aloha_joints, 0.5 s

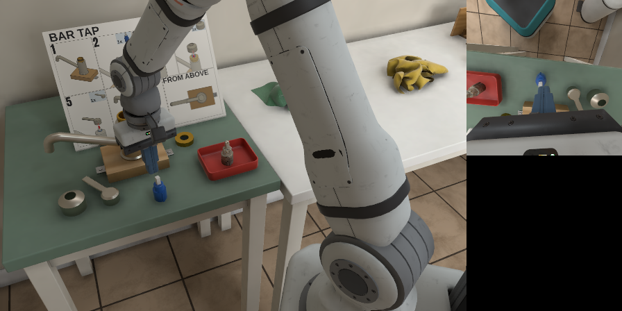R joints 28 26 114 0 40 14, 484 -225 104, 1 0 -100, 67 74 0, 0. Torso joints 494. Base. Camera 162 355 687, 18 -74 -65, -97 -24 0
[0.489, 0.460, 1.982, 0.002, 0.694, 0.246, 0.00, 0.494, 0.000, 0.000, 0.000]

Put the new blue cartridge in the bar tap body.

[0.515, 0.461, 1.962, 0.003, 0.722, 0.205, 0.29, 0.495, 0.000, 0.000, 0.000]
